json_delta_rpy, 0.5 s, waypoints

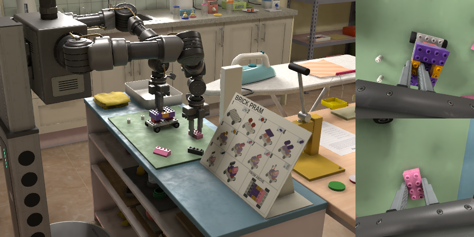R 568 -205 30, 0 0 -100, 100 5 0, 30. L 493 -21 90, 0 0 -100, 2 -100 0, 14. Base. Camera -427 -1751 842, 47 80 -38, 86 -51 0

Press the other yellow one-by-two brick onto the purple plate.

{"right": {"position": {"x": 0.8, "y": -0.1, "z": -0.8}, "rotation": {"roll": 0.0, "pitch": 0.0, "yaw": 0.5}, "grip": 0.17}, "left": {"position": {"x": -0.1, "y": -0.1, "z": -7.9}, "rotation": {"roll": 0.2, "pitch": 0.1, "yaw": -0.3}, "grip": 0.00}, "base": {"forward": 0.0, "left": 0.0, "turn_left": -0.1}}
